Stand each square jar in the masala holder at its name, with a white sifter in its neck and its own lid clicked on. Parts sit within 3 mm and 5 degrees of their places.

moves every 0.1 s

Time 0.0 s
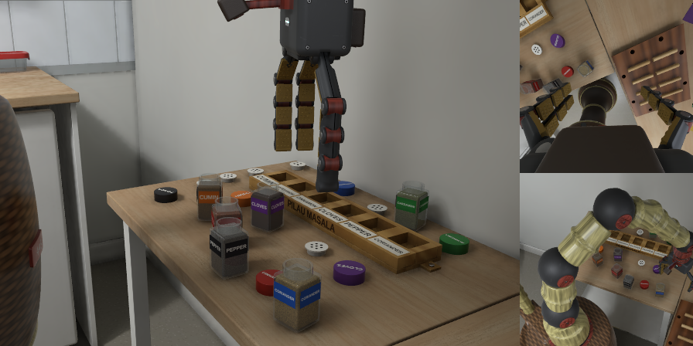C518 R511548390499600500516500401132e442401399

R499498500
B503504500
B511513500
B520524500
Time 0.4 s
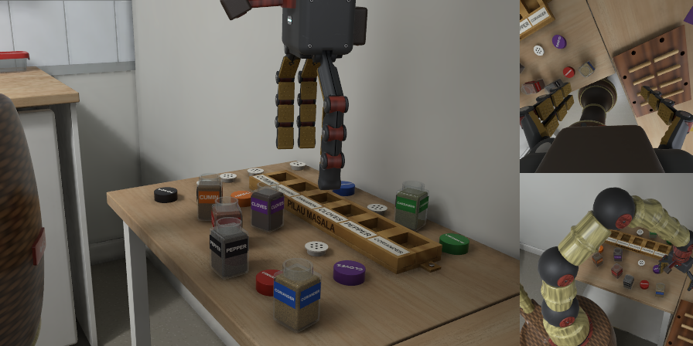C518 R513547392499600501516501401132e443401401

B526532500
B527533500
B522527501
B512515501
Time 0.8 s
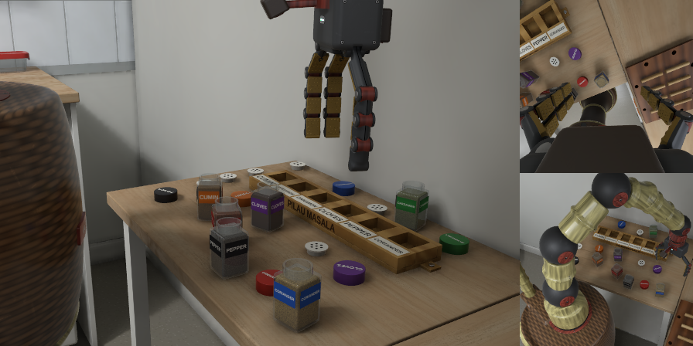C518 R522548409499600500516500401132e451401415

hold
hold
hold
hold
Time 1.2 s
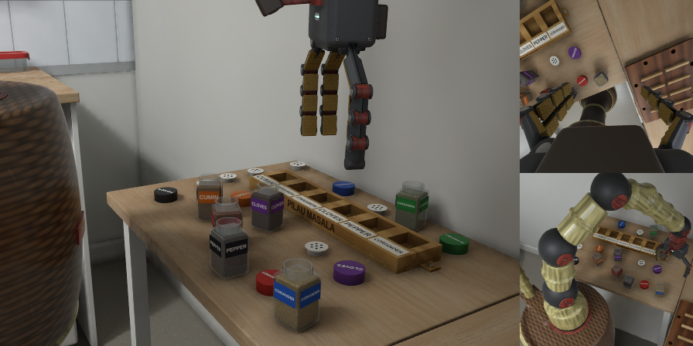C518 R520547406499600501516501401132e451400416

hold
hold
hold
hold
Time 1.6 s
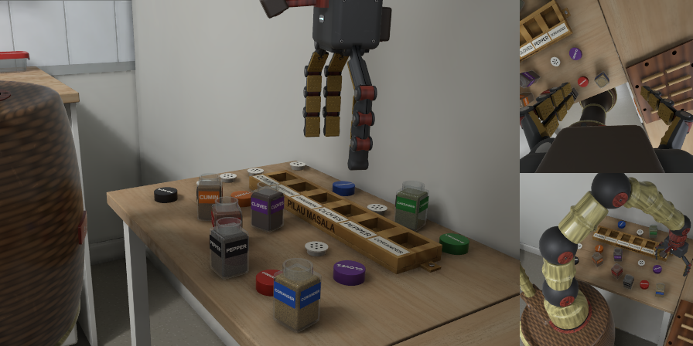C518 R521547408499600500516500401132e452401416

hold
hold
R497505501500496500500
R495512502500492500500
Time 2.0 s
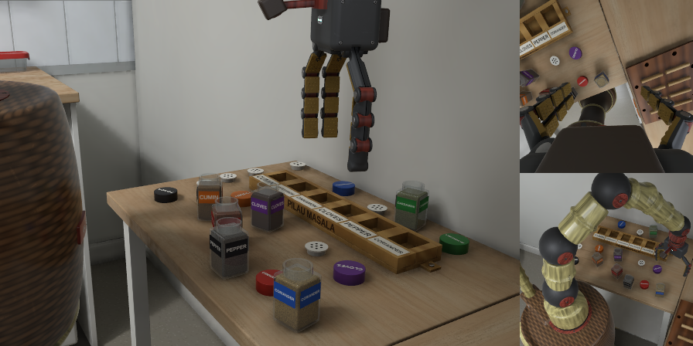C518 R521549407499600500519500402132e452401416

R490520503500488500500
R489524503500485499460
R487527503500482499460
R488529504500481499460
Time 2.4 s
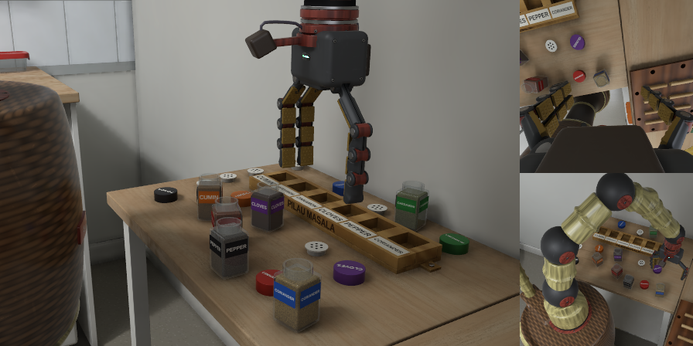C518 R517559409500600500540500408132e455404416

R487530504500481499500
R487530504500482499500
R488527503500483500500
R489524503500486500460
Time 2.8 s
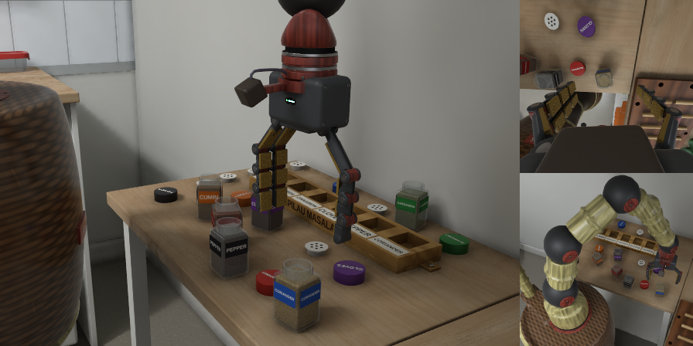C518 R512571410499600500561500421115e460410416

R492519502500490500460
R495513501500493499460
R497506500500496499461
hold
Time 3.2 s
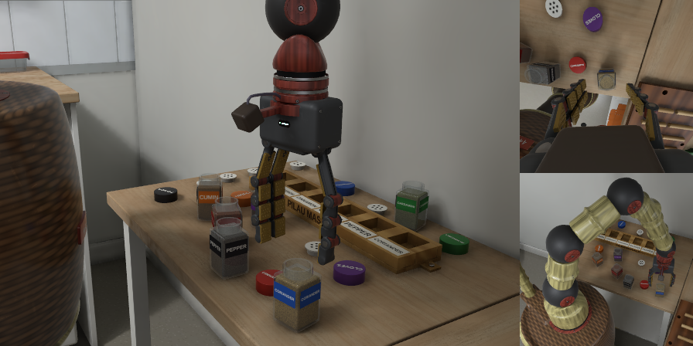C518 R511577411500600500568500427078e463414416

hold
hold
R499499500
hold
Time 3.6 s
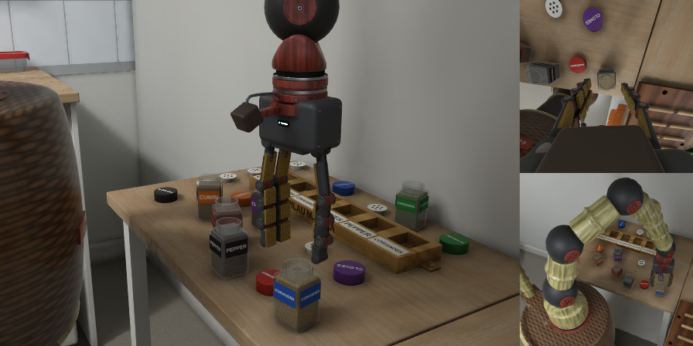C518 R510576411500600500568500427062e463414416

hold
R499498500
hold
hold
R499498500
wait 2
R499508499
R499518499
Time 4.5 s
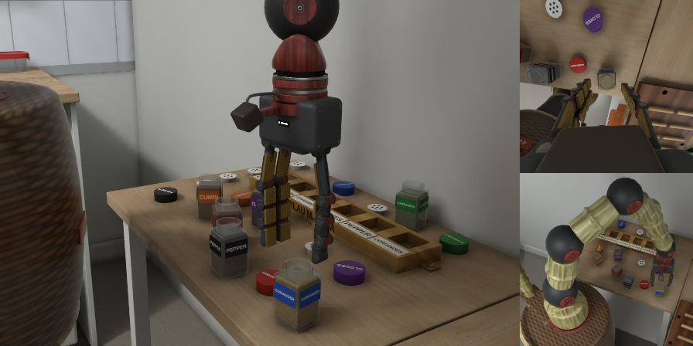C518 R511577411501600500568500427062e464414416

R499525499
R500522500500501500478
R499516500
R498509500
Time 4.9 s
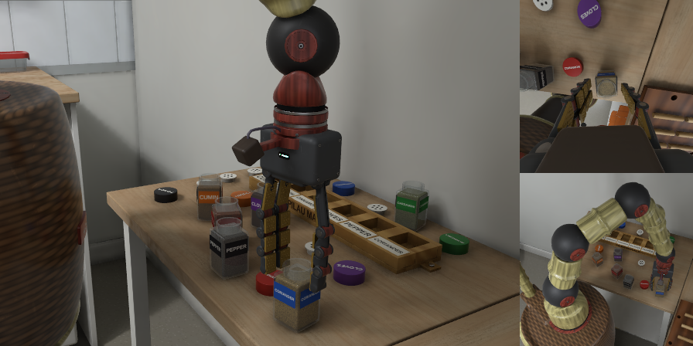C518 R510587410499600500567501426062e470421415

hold
hold
hold
hold
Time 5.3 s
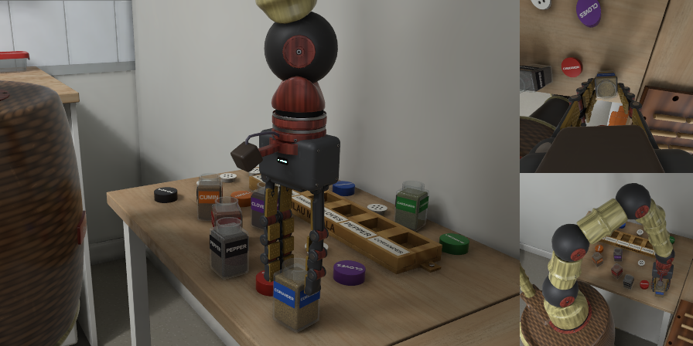C518 R510587410500600500567500426046e470422415

hold
hold
R499499500
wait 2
R500492501
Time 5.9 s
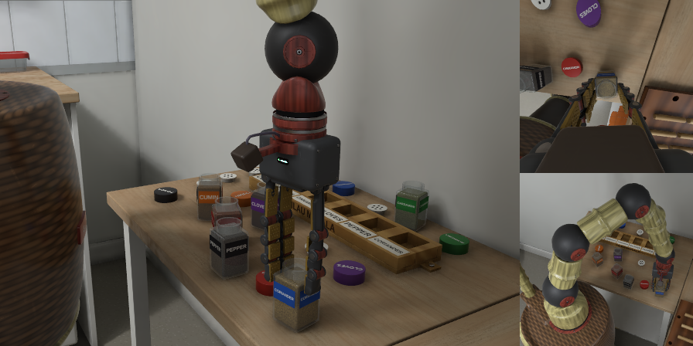C518 R510587410500600500567500426045e470422415

R502484503
R508474509
R515470516500502500500
R525474526500503500500
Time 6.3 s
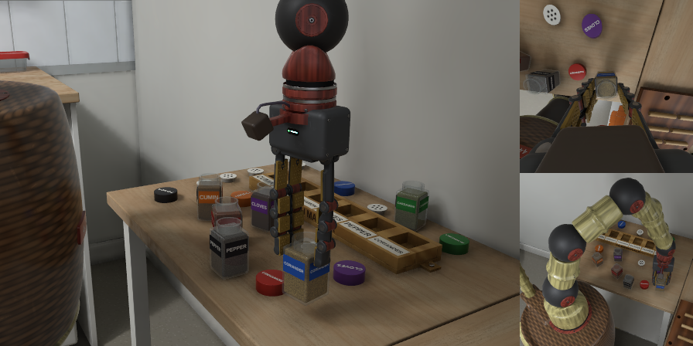C518 R515578415500600500566500425045e467417418

R532482534500504500500
R536491538500504500500
R537495538501505500500
R536497538501505500500
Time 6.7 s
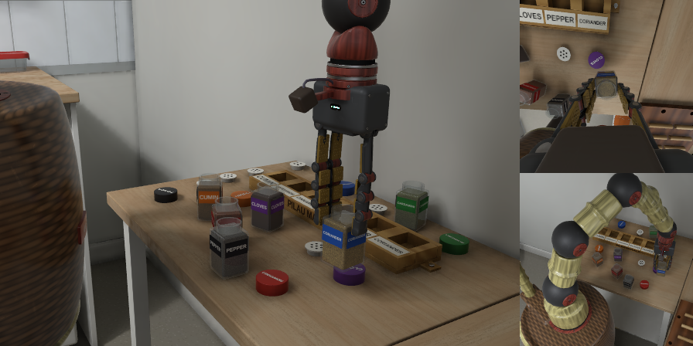C518 R529575429499600500561500421045e471418426

R536497538501505499500
R535497538501505499500
R536497537501505499500
R536498537501504499500
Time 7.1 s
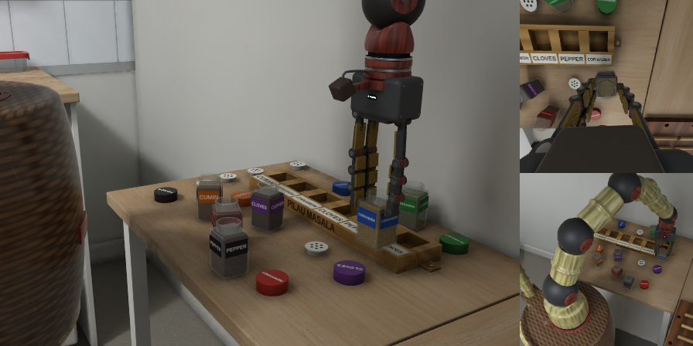C518 R544575445499600500556500417045e477424434

R536498537500504499500
R532499533500504499500
R527501527501504499500
R518504518
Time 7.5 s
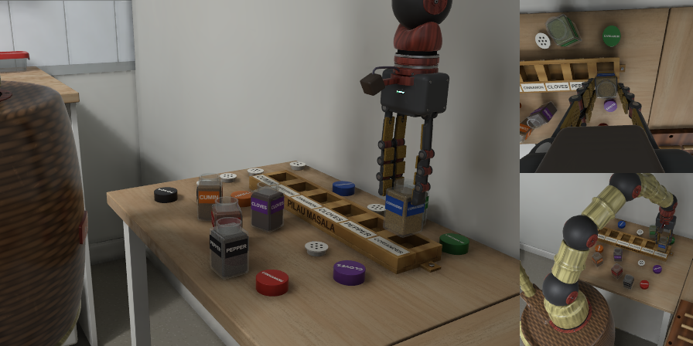C518 R557576458500600500551500414045e483431442

R510506510501501499500
R503504503
hold
R499498499
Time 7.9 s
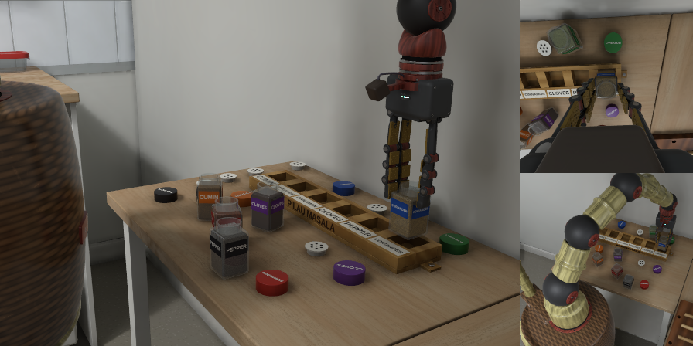C518 R559577459500600500551500414045e485435443

hold
hold
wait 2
R500497498
hold
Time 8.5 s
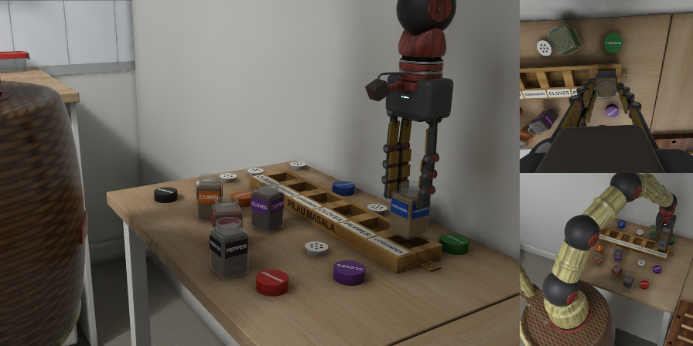C518 R559578460500600500551500414045e485435443

hold
hold
R499501499
R500505498500501500500
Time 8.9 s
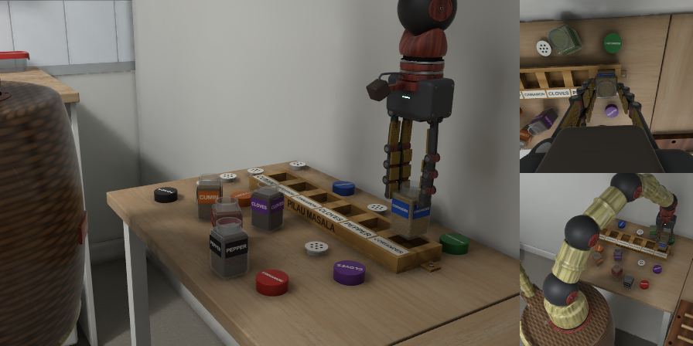C518 R559578459500600500551500414045e485435443

R500507498
R500507498
R499508499
R498510499
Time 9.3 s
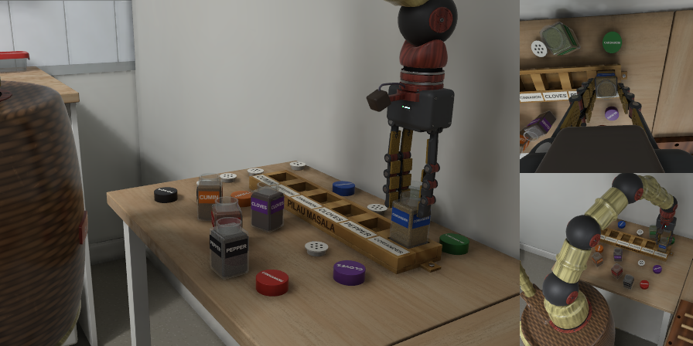C518 R559582459500600500550500413045e486437443

R498510499
R499508499
R499504499
hold
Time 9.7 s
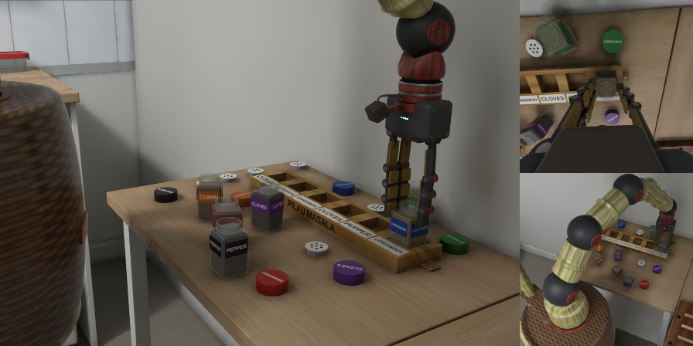C518 R559585459500600500550500413045e487440444

hold
R499498499500500500510
hold
hold
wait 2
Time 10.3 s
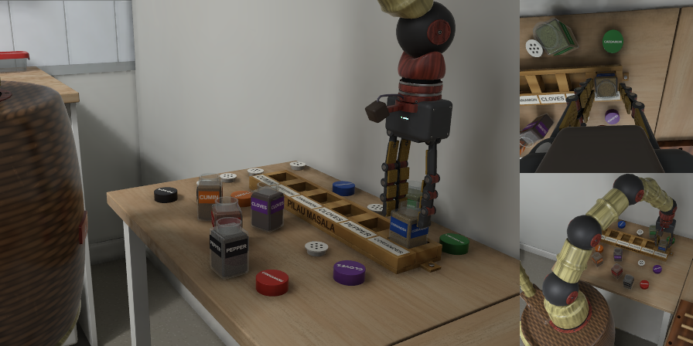C518 R559585459500600500550500413056e487440444

hold
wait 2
R498487499
R496474498500500500507
R490460497
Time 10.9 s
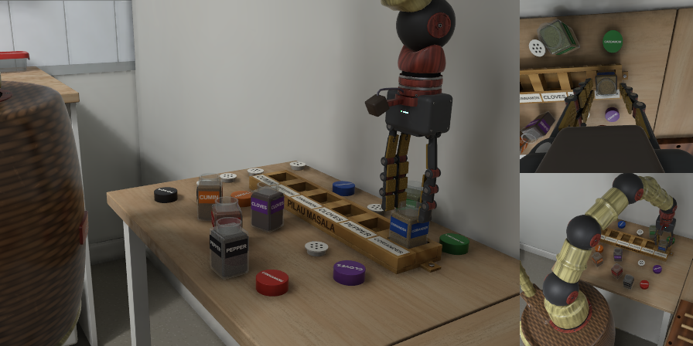C518 R559581459500600500550500413056e486437443

R479456495
R465459493
R453469490500499500500
R445483489500499501500
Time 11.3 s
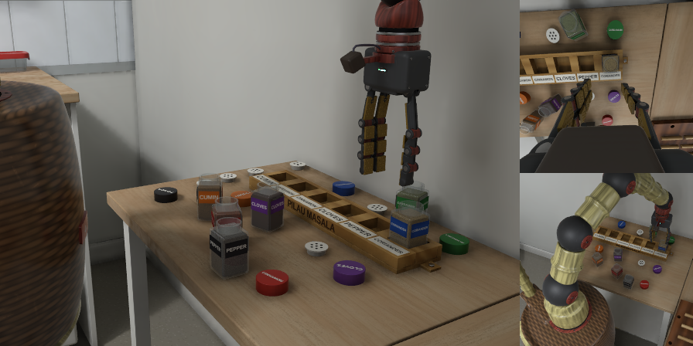C518 R546566457501600500550499414063e474421441

R443493488
R442503488
R441508488
R441510488
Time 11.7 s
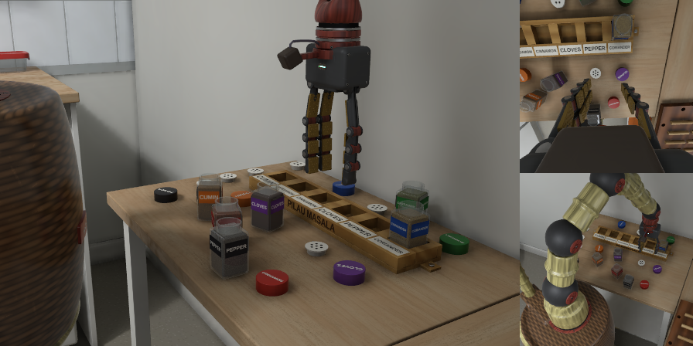C518 R524566452501600500551500414063e463412439

R442511488500499501500
R442512488
R443512488
R449511489
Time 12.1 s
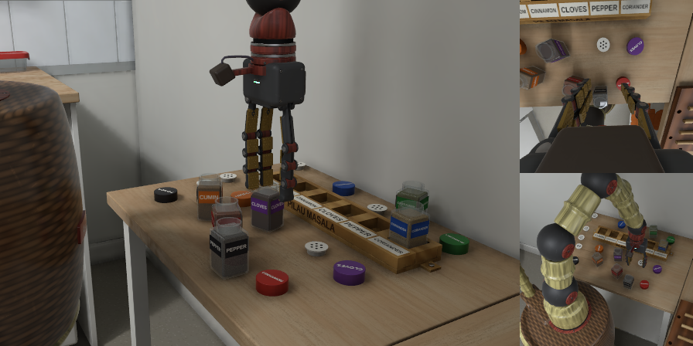C518 R501572448500600500552500414063e455409438

R458510490
R470509493
R480507495
R490503498
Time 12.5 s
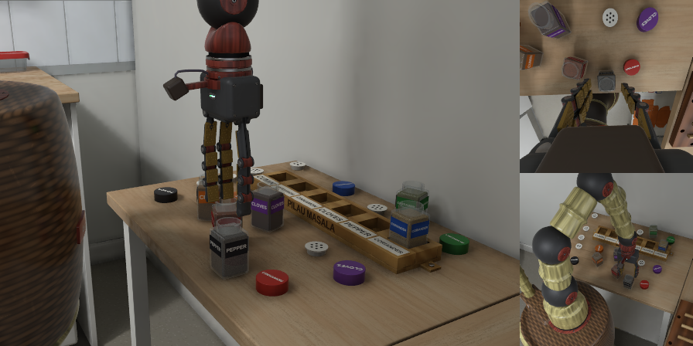C518 R488576445500600500552500414063e452409437

hold
R499499499
hold
hold
R499509497
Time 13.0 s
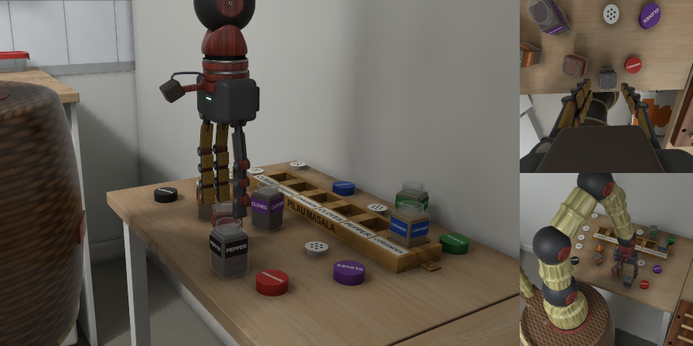C518 R487576445500600500552500414063e453409437

R499518496
R499525496
R500522498500500500478
R498516499
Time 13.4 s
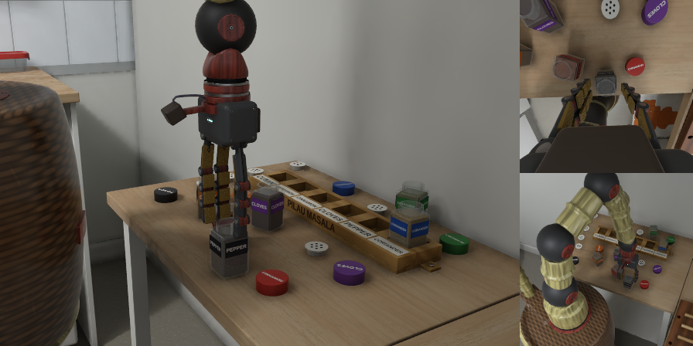C518 R487585444499600500551500414063e459415438

R499509499
hold
hold
hold
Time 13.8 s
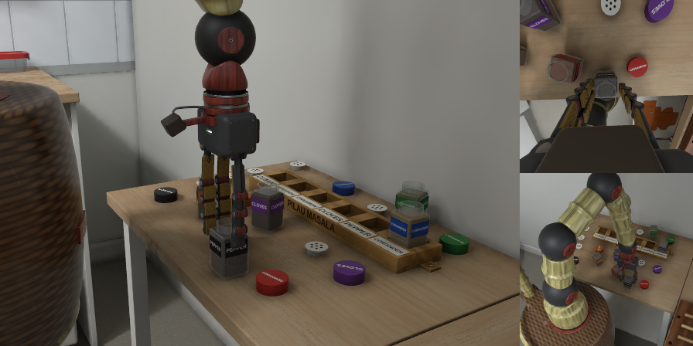C518 R487588444499600500551500414048e461418439

hold
hold
R500492500
R503484501
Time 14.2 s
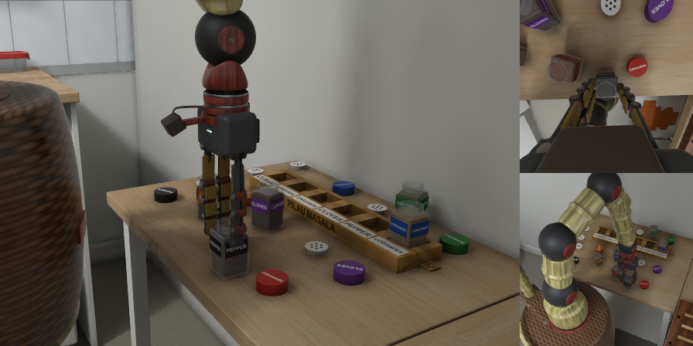C518 R487587444499600500551500414045e460417439

R513476506
R523475511
R535480517
R543487520
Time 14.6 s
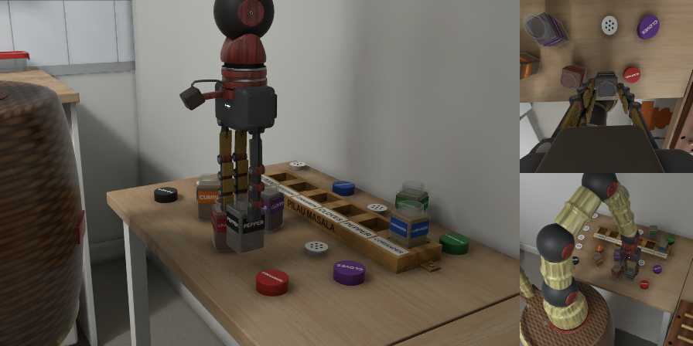C518 R495578449499600499551500414045e458413439

R547493522
R547495522501500499500
R547495522
R546494522
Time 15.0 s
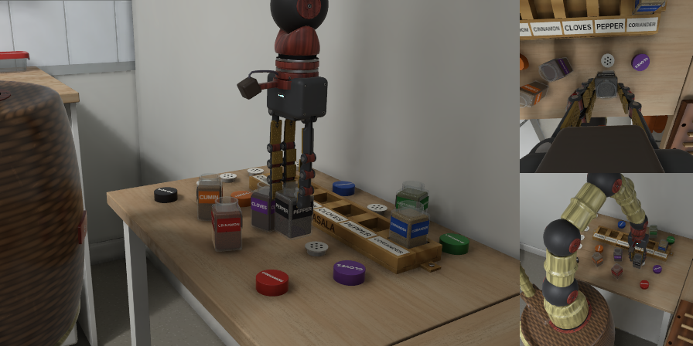C518 R515577458499600500552500414045e465417444

R546494523
R547495523500501499500
R547496522
R546496521
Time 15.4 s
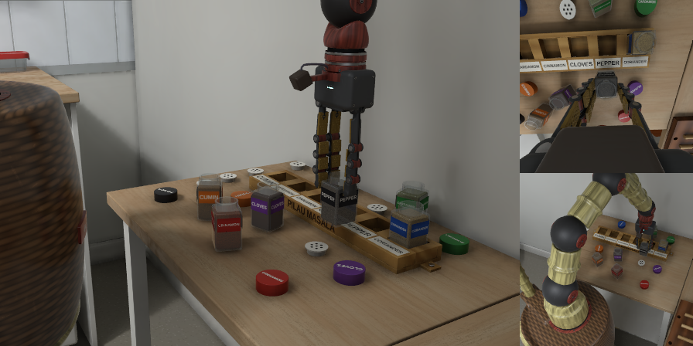C518 R534576467499600499551500414045e472424448

R541497519
R534499517
R523503511
R514505506
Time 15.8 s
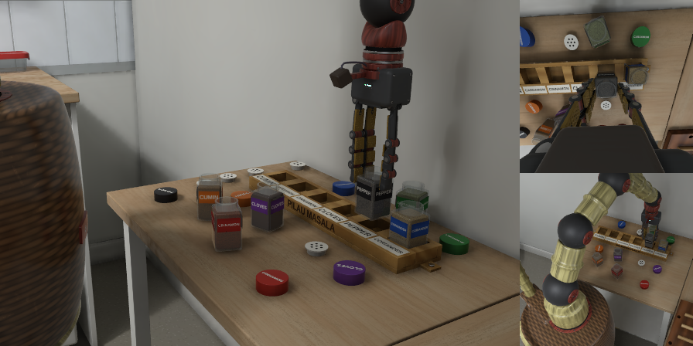C518 R548576474499600499551500414045e479431452

R505503501
R501500500
hold
hold
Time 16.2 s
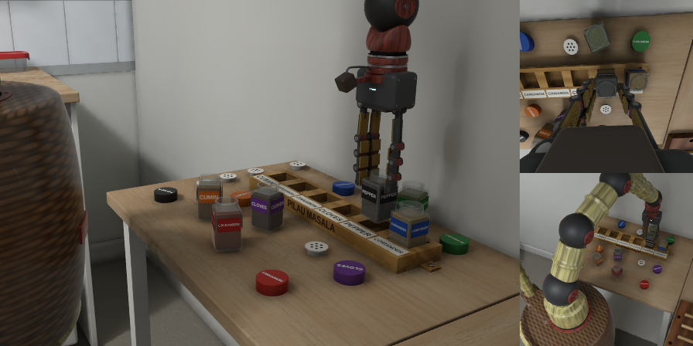C518 R550577475500600500551500414045e480432452

hold
R500501499
R500505499
R499507498
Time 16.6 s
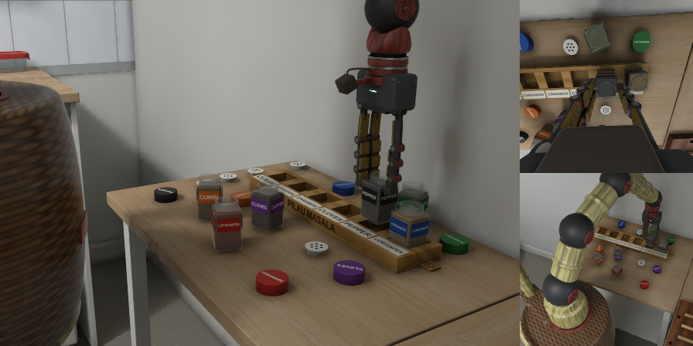C518 R550579475500600500551500414045e481433452

R499508498
R499508499
R499509499
R499509499
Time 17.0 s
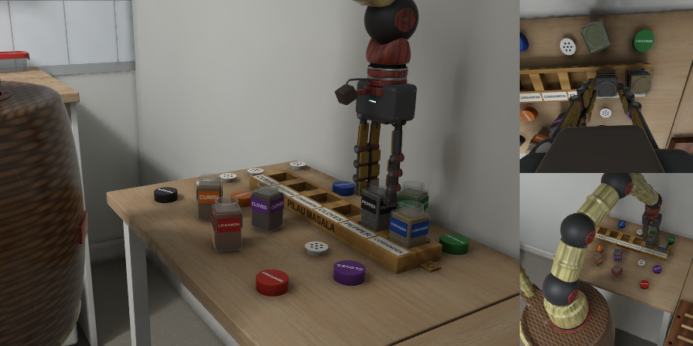C518 R550583475500600500551500414045e482436453

R499508499
R498505499
hold
hold
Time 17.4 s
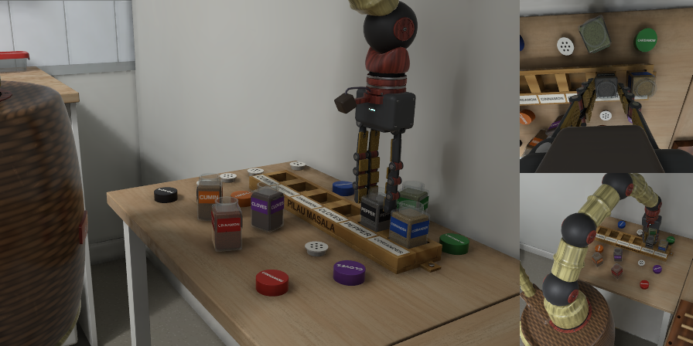C518 R550586475500600500551500414045e483438453

R499498499
hold
R500498499500500500510
hold
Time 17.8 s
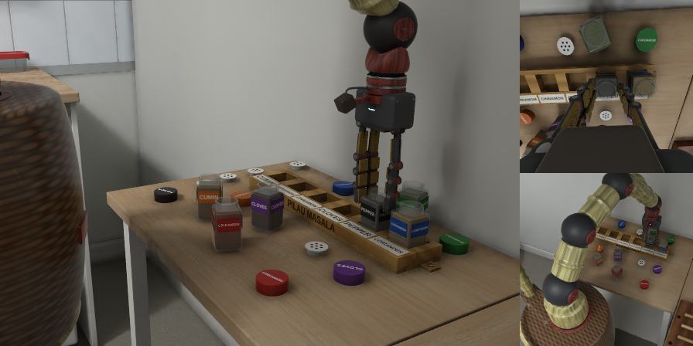C518 R550586475500600500551500414045e483438453

hold
hold
hold
hold
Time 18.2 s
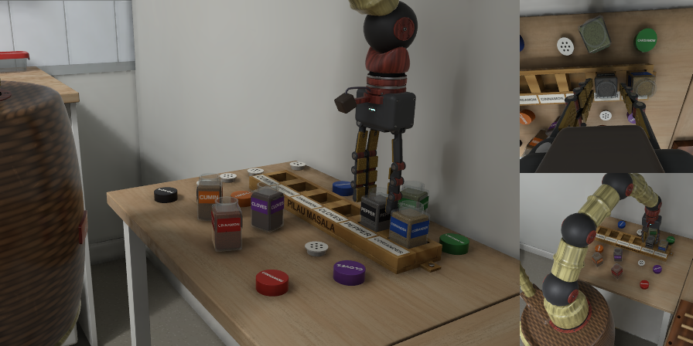C518 R550586475500600500551500414056e483438453

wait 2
R498488499
R497476499501500500507
R493461498501501500500
R485456497500502500500
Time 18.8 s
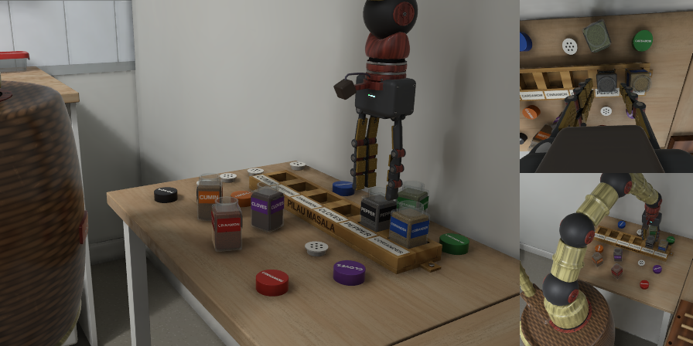C518 R549578475500600500550500414056e480432452

R474455496500504500500
R462463495500505500500
R452477494500507501500
R447489494500508501500
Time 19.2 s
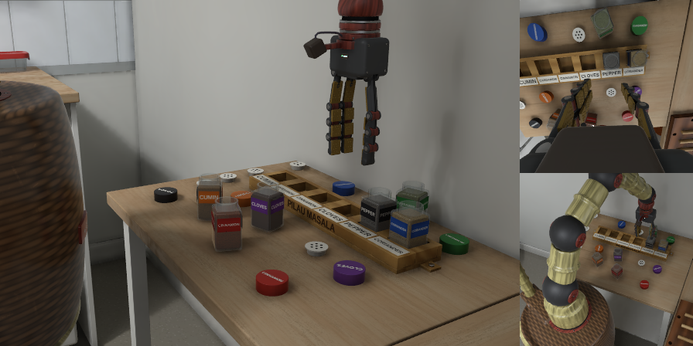C518 R536564474501600500545500410063e467417449

R445501493500508501500
R445508493500508501500
R445513493500508501500
R446514493500508501500
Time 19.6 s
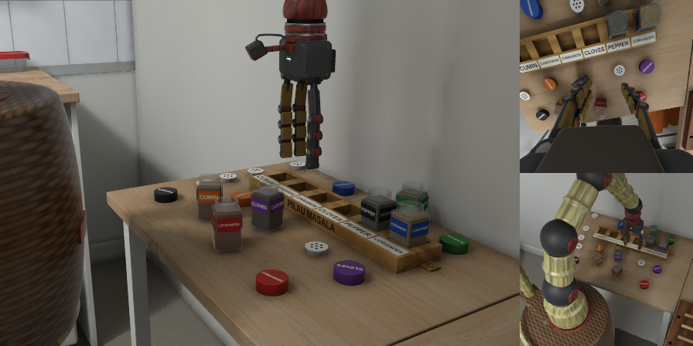C518 R514566471501600500534500406063e458411449

R446514493500508501500
R447514493500508501500
R452513494500507500500
R460512494500506500500
